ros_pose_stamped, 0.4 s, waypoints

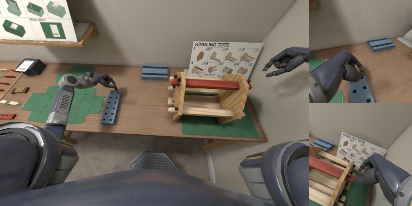R 468 -441 1199, 0 34 -94, 100 -1 0, 7, tips 15 31 125, 15 62 125, 6 44 74, -10 40 66, -21 39 59. L 534 289 967, 1 -60 -80, -100 -1 0, 0, tips 15 -38 124, 17 -56 125, 7 -43 66, -10 -40 58, -21 -40 53. Base. Head 4 60. Camera 100 3 1533, 50 3 -87, 6 -100 0
right_pose: {position: {x: 0.4682, y: -0.4408, z: 1.1987}, orientation: {x: -0.699, y: -0.693, z: -0.124, w: 0.123}}
right_gripper: {position: 0.0066}
right_thumb: {thumb_x: 0.0150, thumb_y: 0.0314, thumb_z: 0.1248}
right_index: {index_x: 0.0154, index_y: 0.0623, index_z: 0.1254}
right_middle: {middle_x: 0.0063, middle_y: 0.0437, middle_z: 0.0742}
right_ring: {ring_x: -0.0099, ring_y: 0.0401, ring_z: 0.0661}
right_little: {little_x: -0.0214, little_y: 0.0390, little_z: 0.0595}
left_pose: {position: {x: 0.5344, y: 0.2893, z: 0.9672}, orientation: {x: 0.673, y: -0.668, z: 0.226, w: 0.222}}
left_gripper: {position: 0.0000}
left_thumb: {thumb_x: 0.0151, thumb_y: -0.0380, thumb_z: 0.1240}
left_index: {index_x: 0.0166, index_y: -0.0561, index_z: 0.1250}
left_middle: {middle_x: 0.0068, middle_y: -0.0434, middle_z: 0.0659}
left_ring: {ring_x: -0.0096, ring_y: -0.0405, ring_z: 0.0581}
left_little: {little_x: -0.0212, little_y: -0.0399, little_z: 0.0527}
base: {forward: 0.0000, left: 0.0000, turn_left: 0.000}
head: {pan: 0.061, tilt: 1.048}

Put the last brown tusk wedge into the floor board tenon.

right_pose: {position: {x: 0.4683, y: -0.4408, z: 1.1987}, orientation: {x: -0.699, y: -0.693, z: -0.124, w: 0.123}}
right_gripper: {position: 0.0065}
right_thumb: {thumb_x: 0.0152, thumb_y: 0.0315, thumb_z: 0.1248}
right_index: {index_x: 0.0153, index_y: 0.0629, index_z: 0.1255}
right_ring: {ring_x: -0.0099, ring_y: 0.0399, ring_z: 0.0660}
right_little: {little_x: -0.0207, little_y: 0.0390, little_z: 0.0589}
left_pose: {position: {x: 0.5344, y: 0.2889, z: 0.9777}, orientation: {x: 0.673, y: -0.668, z: 0.226, w: 0.223}}
left_thumb: {thumb_x: 0.0162, thumb_y: -0.0481, thumb_z: 0.1207}
left_index: {index_x: 0.0180, index_y: -0.0463, index_z: 0.1215}
left_middle: {middle_x: 0.0068, middle_y: -0.0444, middle_z: 0.0629}
left_ring: {ring_x: -0.0106, ring_y: -0.0420, ring_z: 0.0562}
left_little: {little_x: -0.0210, little_y: -0.0405, little_z: 0.0519}
base: {forward: 0.0000, left: -0.0001, turn_left: 0.000}
head: {pan: 0.058, tilt: 1.047}
